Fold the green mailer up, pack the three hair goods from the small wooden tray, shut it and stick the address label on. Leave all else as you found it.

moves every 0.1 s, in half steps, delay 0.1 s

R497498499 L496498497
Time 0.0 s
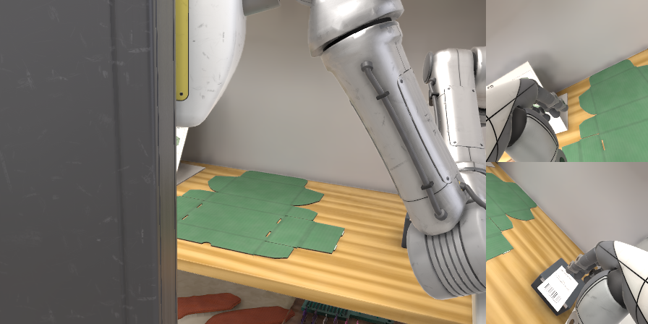C518 R597577486500600500510500600104t509490633i525612635m507613635r489613631e566568391 L476565544500600500490500400104t509510633i525388635m506387635r489387631e387502525

B500504499
B500516496
R496496497 B501531491
L488498500 B502545487
B502555484
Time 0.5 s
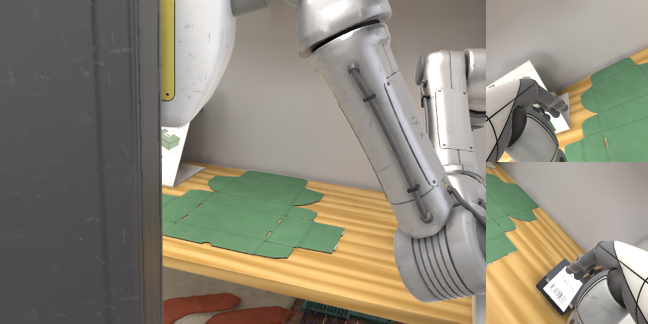C518 R592577484499600500512500599104t509490633i525612635m507613635r489613631e560568390 L471565544499600500488500401104t509510633i525388635m506387635r489387631e382501527

B502561483
B502561483
B502555484
B501545487
B501532491
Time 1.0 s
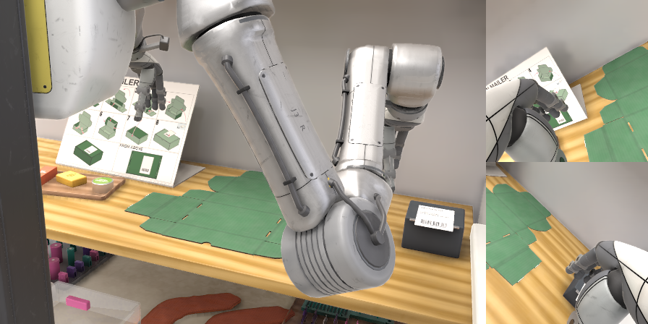C518 R564576481500600500517500598104t509490633i525612635m507613635r489613631e530568389 L448565548500600500483500401104t509510633i525388635m506387635r489387631e360501536

B500517495
hold
R507502496
hold
hold
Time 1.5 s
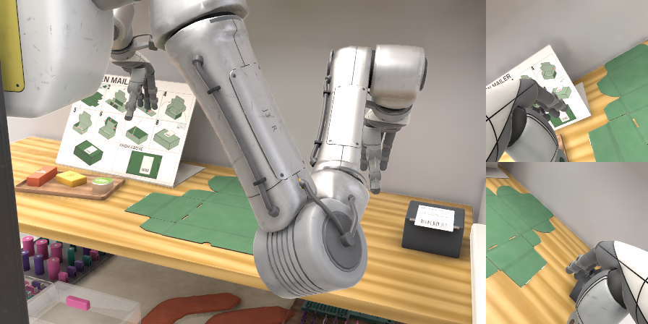C518 R561577480500600500519500598104t509490633i525612635m507613635r489613631e521568389 L445565549500600500481500402104t509510633i525388635m506387635r489387631e354501538

hold
hold
hold
hold
hold
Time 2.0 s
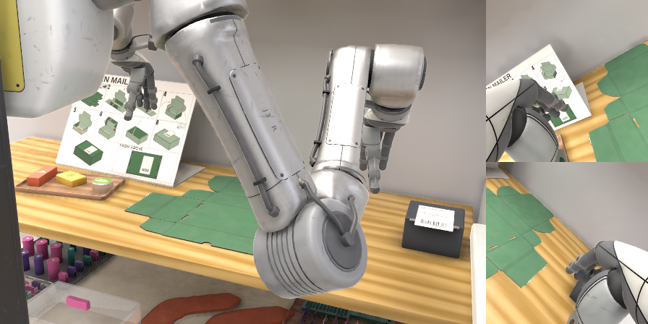C518 R560577480500600500519500598104t509490633i525612635m507613635r489613631e521568389 L444565549500600500482500402104t509510633i525388635m506387635r489387631e354501538

hold
hold
hold
R496496498e509508506 L496496498e501504502
Re516516509 Le499508503
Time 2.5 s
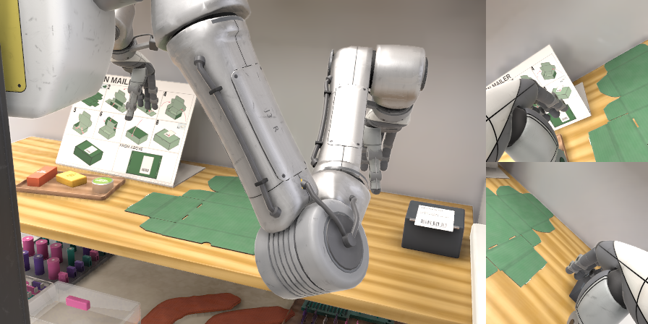C518 R560577480500600500519500598104t509490633i525612635m507613635r489613631e521568389 L444565549500600500481500402104t509510633i525388635m506387635r489387631e354501538

R499496498e521522510 Le499512503
Re522522512 Le499514503
Re525526512 Le499516503
Re528528513 Le499516503
Re529530514 Le501516504
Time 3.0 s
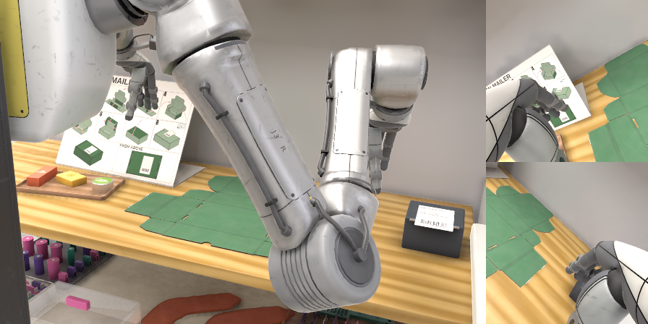C518 R560577480500600500519500598104t509490633i525612635m507613635r489613631e525573390 L445565549500600500482500402104t509510633i525388635m506387635r489387631e354504539

Re530530516 Le501518504
Re530528516 Le499520503
Re530526516 Le501518502
Re527524515 Le501516502
Re523522513 Le501514502
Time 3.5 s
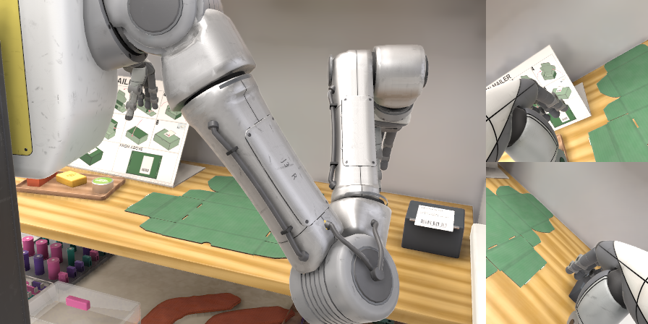C518 R560576480500600500519500598104t509490633i525612635m507613635r489613631e532581393 L445565549500600500481500402104t509510633i525388635m506387635r489387631e354509540

Re521518513 L497500499e501514502
R497500499e517514510 Le501512502
Re510510508
hold
hold
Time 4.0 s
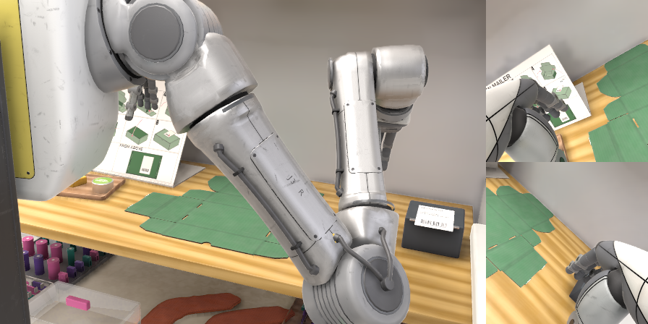C518 R560577480500600500519500598104t509490633i525612635m507613635r489613631e536585395 L445565549500600500481500402104t509510633i525388635m506387635r489387631e354512540

hold
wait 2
E510494
E528483
E544473
E543474
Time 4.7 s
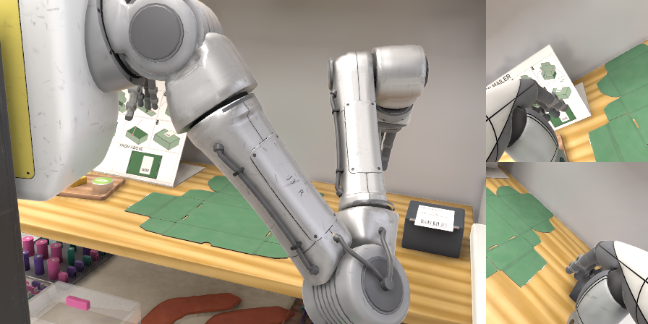C518 R560577480500600500519500598104t509490633i525612635m507613635r489613631e536585395 L445565549500600500482500402104t509510633i525388635m506387635r489387631e354512540

hold
hold
hold
hold
hold
hold
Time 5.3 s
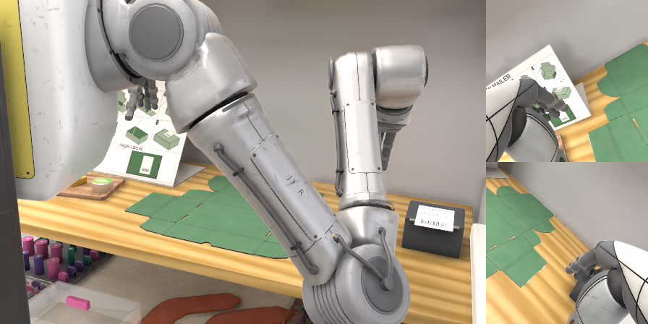C518 R560577480500600500519500598104t509490633i525612635m507613635r489613631e536585395 L445565549500600500481500402104t509510633i525388635m506387635r489387631e354512540

hold
L498500496
L500504491497502499500
L504510483492504497500e500498500
L508518473488506497500e503492501
L511528460481506495500e503488503
Re503500503 L516536447473506492500e505492502
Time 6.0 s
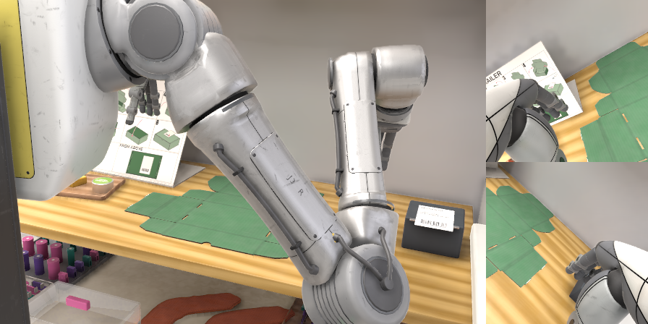C518 R560577480500600500519500598104t509490633i525612635m507613635r489613631e536585395 L446568545501600493478494403104t509510633i525388635m506387635r489387631e354511540

L520538435467506488500e504492500
L522538421459502485500e505486502
L523540407450494480500e504492500
L530530398439484476500e506496499
L539518389427472473500e506506499
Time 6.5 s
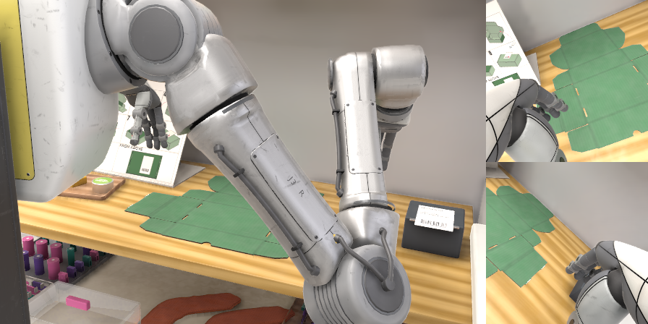C518 R560577480500600500519500598104t509490633i525612635m507613635r489613631e537585395 L453578524514590460476464410104t509510633i525388635m506387635r489387631e356508540

L554500387416456471500e504520500
L565478393405438472500e502532499
L576458408394422476500e504540498
R497498497 L585442435381408482500e498558496
L590434467369398489500e499570494
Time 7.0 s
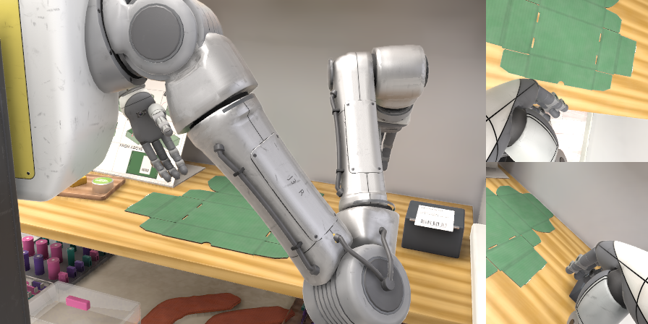C518 R560577480500600500519500598104t509490633i525612635m507613635r489613631e536585395 L472572497561532428497410457104t509510633i525388635m506387635r489387631e357512540

L588440508356390499500e498582490
L582460547348384507500e498590486
L569490575344384513500e503594481
L553518588346386512500
L536546587354390511500e515592474
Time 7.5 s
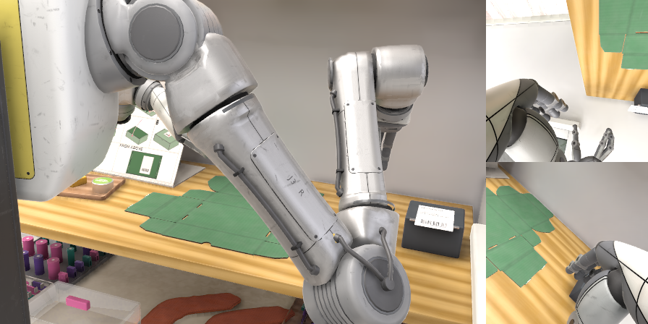C518 R560577480500600500519500598104t509490633i525612635m507613635r489613631e536585395 L495561509599490513484433572104t509510633i525388635m506387635r489387631e359530538

L521560574363396507500e523584473
L508564560374400500500e529578470
L499564544383402496500e531576467
L490562528393406490500e535570465
L482562514402408486500e535564465
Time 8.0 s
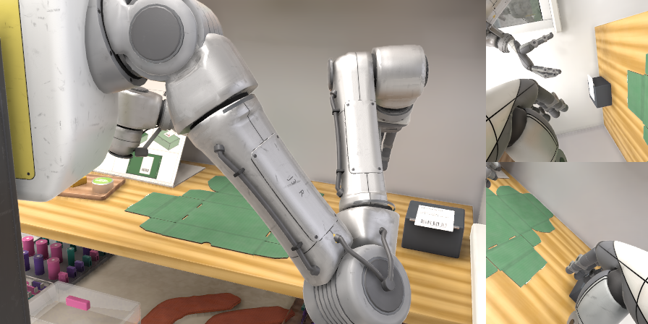C518 R560577480500600500519500598104t509490633i525612635m507613635r489613631e537585395 L497579528555549568417519553104t509510633i525388635m506387635r489387631e365550531

L476558506410410484500e536560463
L471556497419412483500e536556463
L467552488429416483500e534550463
L464548483438418483500e532546464
L463542479445422484500e532540464
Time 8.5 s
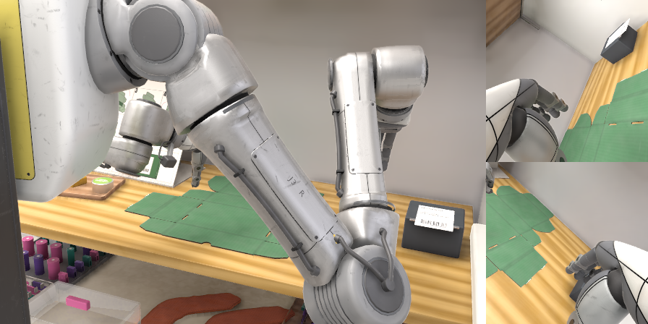C518 R560577480500600500519500598104t509490633i525612635m507613635r489613631e537585395 L489596528520588543417538460104t509510633i525388635m506387635r489387631e373564523

L462538477455428487500e530534468
L464530477465434489500e529530470
L466524478470442491500e525526472
L469520479475450493500e522522475
L473514479482458495500e519516479
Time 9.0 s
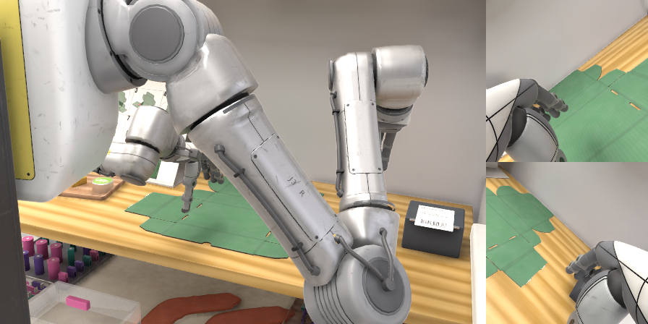C518 R560577480500600500519500598104t509490633i525612635m507613635r489613631e537585395 L480605522512598518459522411104t509510633i525388635m506387635r489387631e379573514

L478510484488464497500e519512483
L483506486490474498500e514508487
L487504490494484501500e509506492
L491500495498492501500e507502497
hold
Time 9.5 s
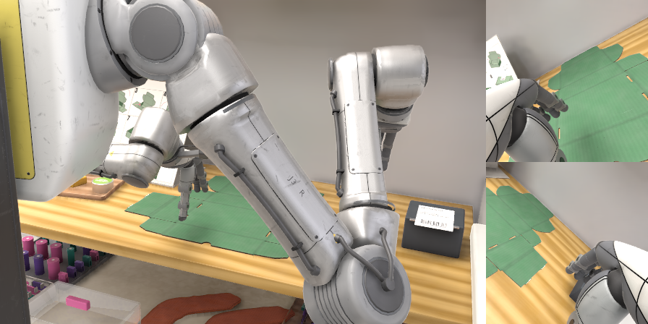C518 R560577480500600500519500598104t509490633i525612635m507613635r489613631e536585395 L476607518511599512482514402104t509510633i525388635m506387635r489387631e382576510

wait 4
L497496497
hold
hold
hold
Lm500501500
Li497500500m499516499r500509501
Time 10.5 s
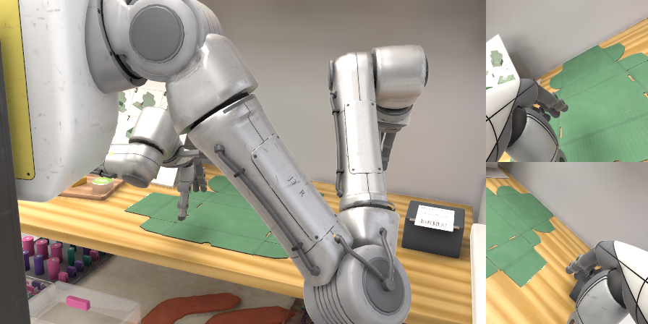C518 R560577480500600500519500598104t509490633i525612635m507613635r489613631e537585395 L476607518511599512483514402104t509510633i525388635m506387635r489387631e382576510

Li494500500m498543486r499540495
Li493500500m499559462r500566467
Li494500500m501547449r500557446
Lm502523460r502529451
Lm501506481r501506473
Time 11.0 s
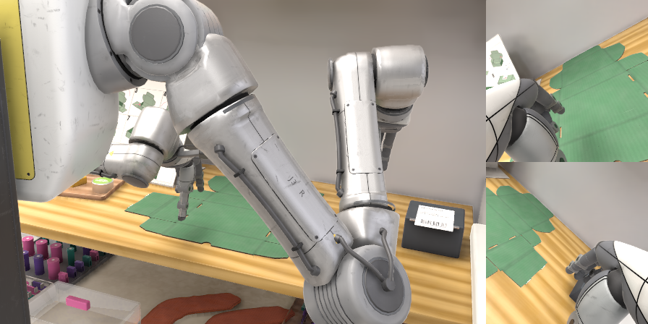C518 R560577480500600500519500598104t509490633i525612635m507613635r489613631e537585395 L476607518511599512483514402074t509510633i517388635m506451592r489456590e382577510

Lm501501494
Lm500500498r500500494
Lr500499496
hold
Ri499500500m500497500
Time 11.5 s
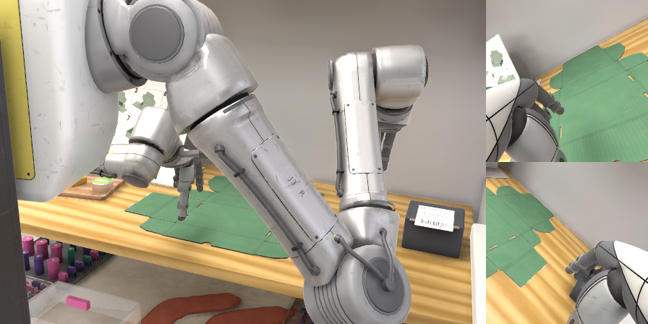C518 R560577480500600500519500598104t509490633i525612635m507613635r489613631e537585395 L476607518511599512483514402074t509510633i516388634m507453580r489457571e382576510

Ri497500500m499479497r499486501
Ri494500500m499449481r499458493
Ri493500499m500441454r500435464
Rm501458451r501448445
Rm501484465r502473453
hold
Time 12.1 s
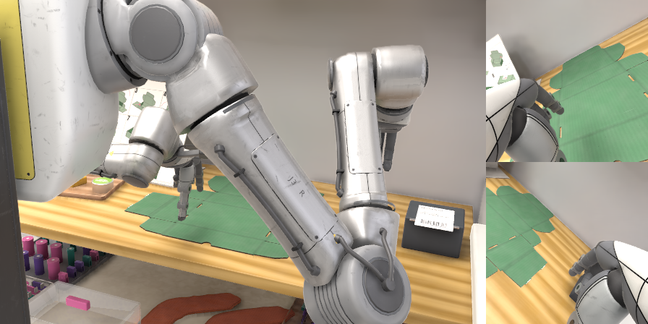C518 R560577480500600500519500598075t509490633i518612634m506550594r488548599e537585395 L476607518511599512483514402074t509510633i516388634m507453580r489456571e382576510

Rm500500496r501499493
Rr500500494
Rm500500499
R497498499 L497500499t500497501i500503501
R482510519500490500500e511488491 L498530501t501494501i500509502
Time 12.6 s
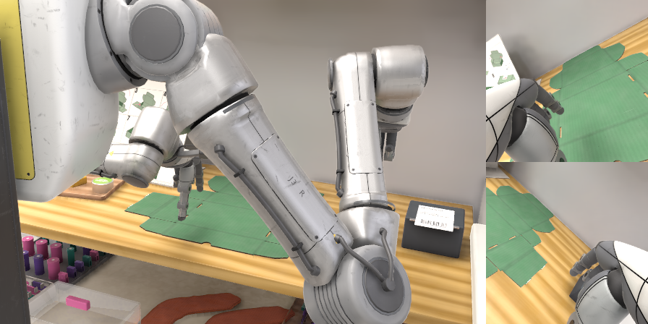C518 R560577480500600500519500598074t509490633i517612634m506547581r489543572e537585395 L476607518511599512483514402074t509510633i516388634m507453580r489456571e382576510

R460528548500478500500e514486498 L498574505t501491501i500512501
R444542568500470500500e509498520 L499572507t502490500i500512500
R441546576502468499500 L497538503499500498500t502491500i500510499
R441546576503468501500 Lt502491499i500509495
R440546574503468501500 Lt502491496i500510492
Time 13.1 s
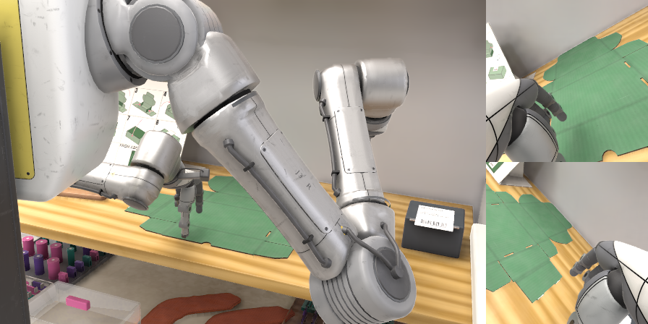C518 R551584492500600499500501600074t509490633i517612634m506547580r489543571e539584398 L476619519511599512483514402054t511498634i516403635m507453580r489456571e380579508

R440544572503468501500 Lt502490492i500510489
R440544572503468501500 Lt503490490i500504495
R440544574503468501500e490516563 Lt501496495i500503496
R441546576502468499500e487514566 Lt501497496i500501499
R441546576502468499500e488510568 Lt500498502i501505499
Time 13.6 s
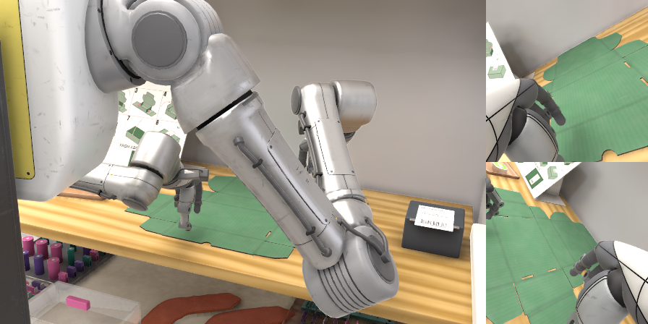C518 R537596511499600500473500596074t509490633i517612634m506547580r489543571e537587412 L476619519511599512483514402033t514483625i516416625m507453580r489456571e380579508

R440544574502468499500e490506568 Lt500502502i500501500
R440544572503468501500e488506568 Lt500499499
R440544572503468501500e485504572 Lt500499497i499498500
R440544574503468501500e482500575
R440544574503466501500e481496578 Li500499500
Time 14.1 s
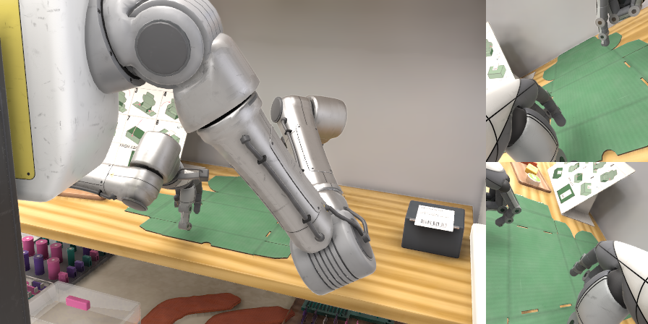C518 R522609531499600500447499585074t509490633i517612634m506547580r489543571e535589430 L476619519511599512483514402031t514483624i516418624m507453580r489456571e380579508

R440544574503466501500e479494581
R442544573502468499500
R458530553502478499500
R480512524
hold
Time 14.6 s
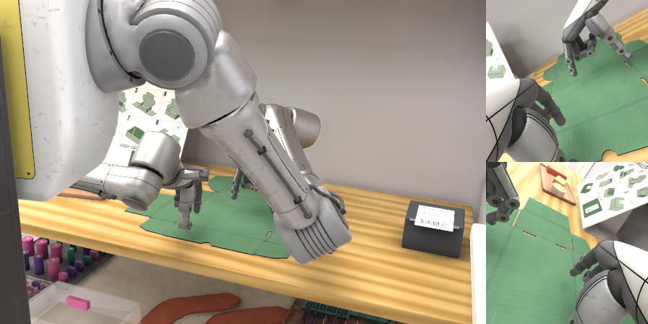C518 R509620549499600500426499567074t509490633i517612634m506547580r489543571e530587449 L476619519511599512483514402031t514482623i516417624m507453580r489456571e380579508

hold
hold
hold
R496498500
R494496501 L498498501
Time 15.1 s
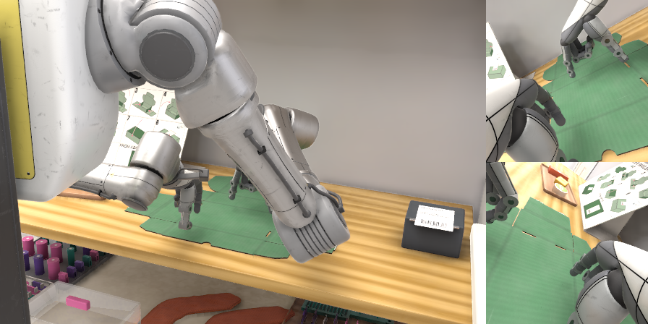C518 R509620549499600501426499567074t509490633i517612634m506547580r489543571e529588449 L476619519511599512483514402031t514482623i516417624m507453580r489456571e380579508

hold
L497498499
hold
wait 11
R497516499 L499528503
R497534499 L499554507
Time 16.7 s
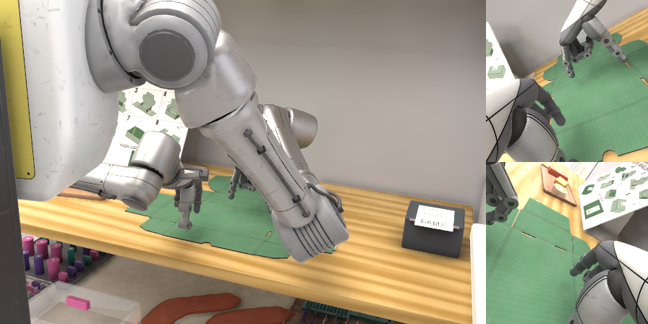C518 R508620549499600501426499567074t509490633i517612634m506547580r489543571e529588449 L476619519511599512483514402031t514482623i516417624m507453580r489456571e380579508

R497538499 L498546505
R497526499
R497518499502500499500
R497516497
hold
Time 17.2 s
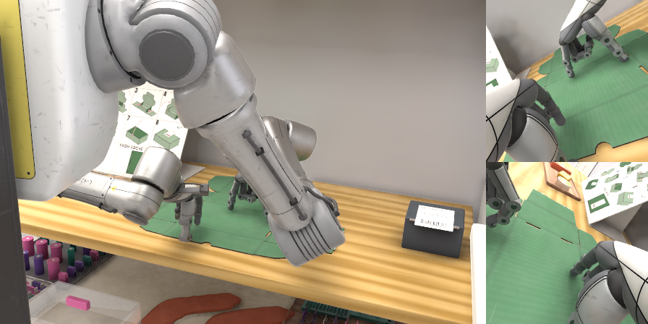C518 R508628550499600501426498567074t509489633i517612634m506547580r489543571e528589448 L476627520511599512483514402031t514482623i516417624m507453580r489456571e379581506

R499510498
hold
Rt500502501
Ri499500500
Ri499499500
Rt500503501 L500498500
Ri499498500
Ri500496501
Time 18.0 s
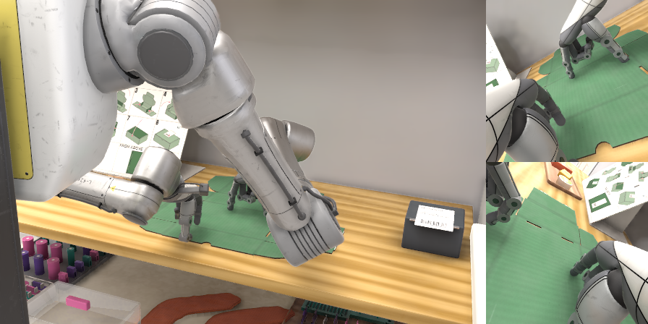C518 R508628550500600501426499567075t509489633i516612634m506547580r489543571e527589449 L476627520511599512483514402031t514482623i516417624m507453580r489456571e379581506

Ri500495502
Ri500493502
Rt501504501i500491502
Ri500490502
R500516496i500489503 L500504500
R500524496t501506502i500488503 L501512502
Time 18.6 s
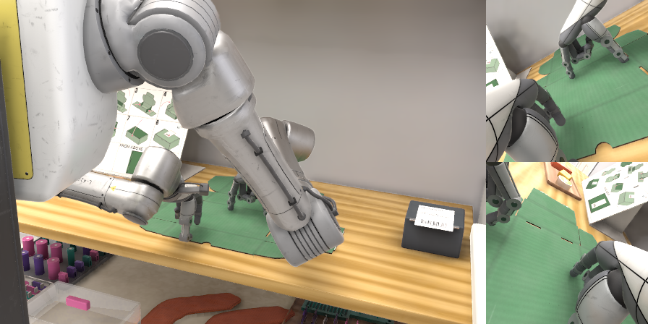C518 R508628550499600501426499567075t508488632i516611634m506547580r489543571e527589449 L476627520511599512483514402031t514482623i516417624m507453580r489456571e379581506

R500530496i500488503 L502518504e501498502
Rt501507502 L502518506
R502530495t501508502 L504512509
L506506513
Rt501510503 L505504517
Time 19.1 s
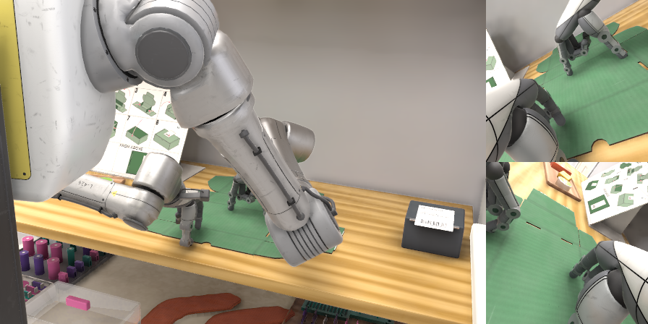C518 R507628550499600503426498567075t508487632i516609635m506547580r489543571e527589449 L477630521511599512483514402031t514482622i516417624m507453580r489456571e380581506

L508504523t500499500
Rt501511503i501489502 L507500521
Rt501511503 L505496511
Rt501512503 L503492507t501494501
L502486506t501492500
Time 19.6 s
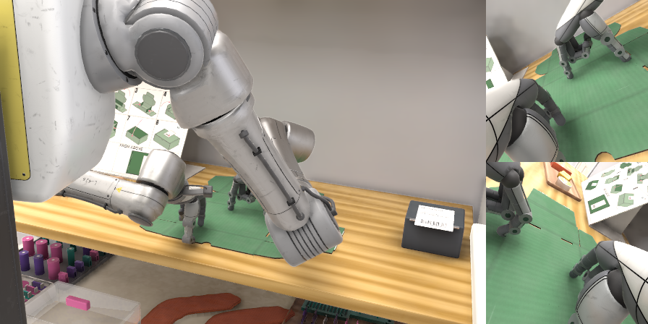C518 R507628550499600503426498567075t508487632i516609635m506547580r489543571e527589449 L478629525511599511483513402036t513487622i516417624m507453580r489456571e381580507

Rt502513504 L503478507t502491500
Rt502514504i501488503 L504472509t502489499e504488514
L504468514t502488498e505484515
Rt502513503 L506464519t503487498e506482515
L506472519t502490498e507486510
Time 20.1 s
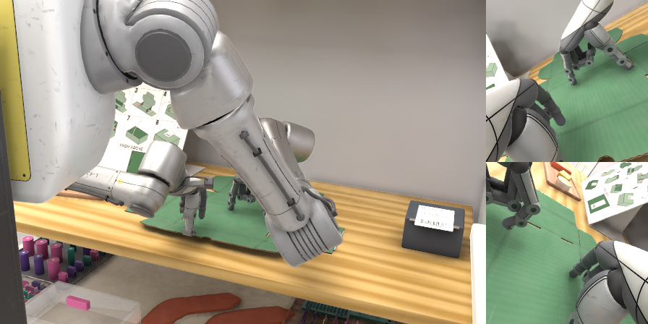C518 R507628550499600503426498567074t509488632i516610635m506547580r489543571e527589449 L478624526511599512483514402034t514486624i516417624m507453580r489456571e381578509

Rt502513503 L504486509t500502500
Lt499505501
hold
Rt502512503
Rt502511503 L500500500t500501500
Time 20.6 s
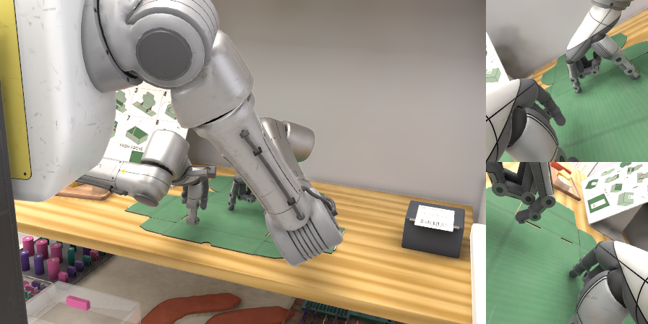C518 R508628550500600502426498567075t508488632i516610635m506547580r489543571e527589449 L479621528511599512483514402030t514481623i516417624m507453580r489456571e382576510

Rt501510503
Rt501509502
Rt501508502 L501502502
hold
Rt501508501
Rt501507501 L502500499
hold
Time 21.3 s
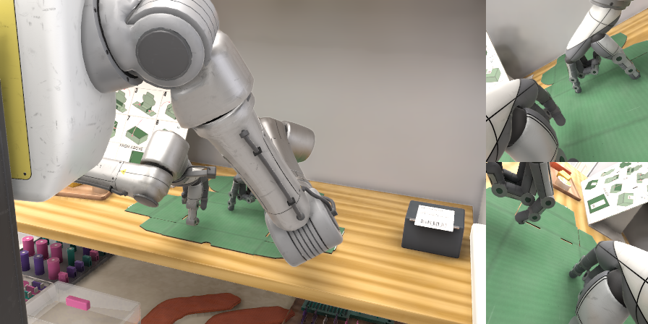C518 R507628550499600503426498567075t508487631i516609635m506547580r489543571e527589449 L479621528511599512483514402030t514481623i516417624m507453580r489456571e382577510

hold
hold
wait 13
L490496476
L482498453
L482522458e489518485
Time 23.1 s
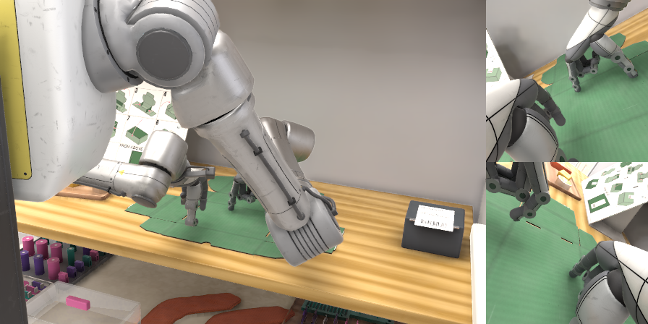C518 R508628550500600502426498567075t508487632i517610635m506547580r489543571e527589449 L478620525512599512483514402030t514481623i516417624m507453580r489456571e381577510

L491548480e494516485
L498550496e497512488
L501534502
L502520504
L502514506
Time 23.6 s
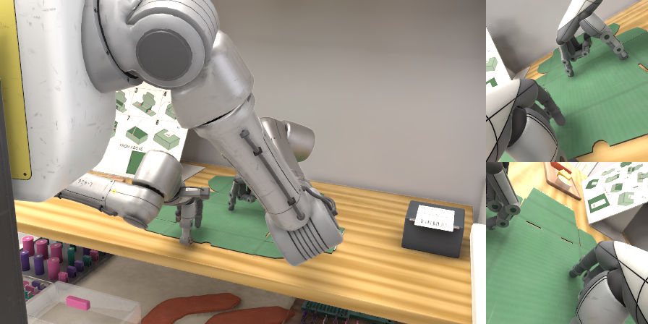C518 R508628550500600502426498567075t508487632i516610635m506547580r489543571e527589449 L476629521511599512483514402030t514481623i516417624m507453580r489456571e380581506

L504508509
L506506515
L509504525
L510504528
L507500521
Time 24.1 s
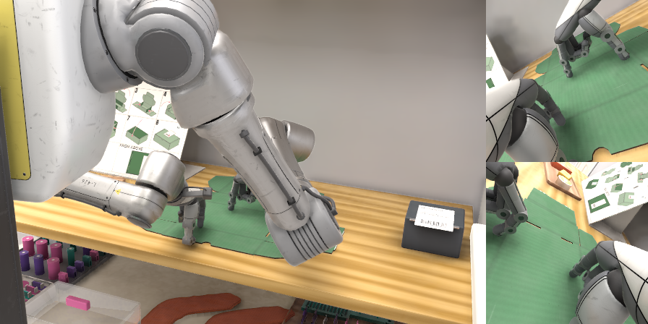C518 R508628550500600502426498567075t508487632i516610635m506547580r489543571e527589449 L478630524511599511483513402034t514485622i516417624m507453580r489456571e380581506

L504498514t501494501
L502492510t502491501
L501486508t502489500e504490509
L502478510t502487499
L504472514t503485498
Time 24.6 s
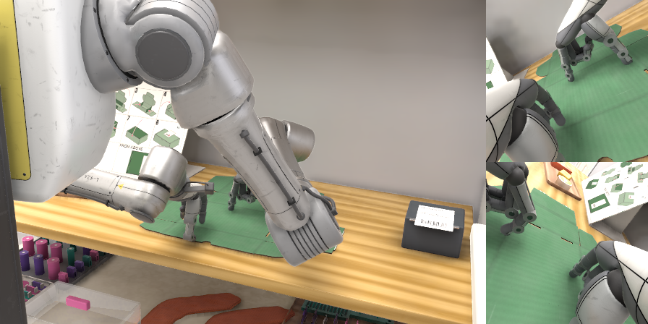C518 R508628550500600502426498567075t508487632i516610635m506547580r489543571e527589449 L478628525511599511483513402039t513490624i516417624m507453580r489456571e381579508

L507468517t503483498
L509468520t503482497
Ri502488503 L507478517t504480496
Lt500500499
L500498500t499507501
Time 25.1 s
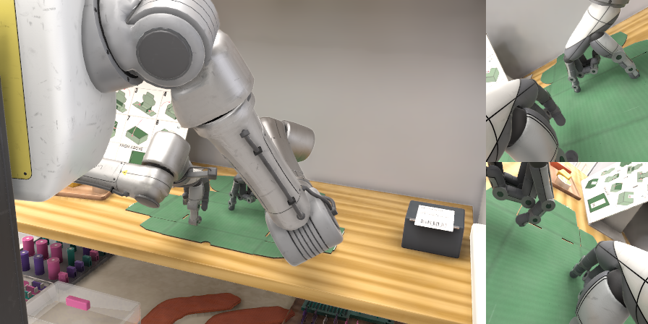C518 R508628550500600502426499567075t508488632i516610635m506547580r489543571e527589449 L480621529511599512483514402021t516472621i516417624m507453580r489456571e382577510

Ri503488503 Lt498509502
Lt499505501
hold
Lt500501500
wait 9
Ri503488503
hold
hold
hold
L490494476
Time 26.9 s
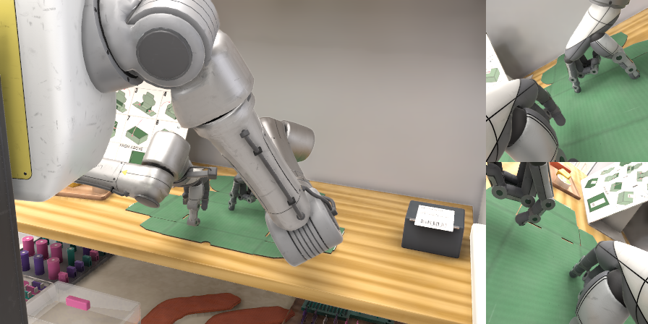C518 R508628550500600502426499567074t509488632i516610635m506547580r489543571e527589449 L480621529511599512483514402031t514482623i516417624m507453580r489456571e382577510

L478494455500502500500e484512494
L479520457e484516489
L489548479e490516487
L498548494
Ri503488503 L501532502
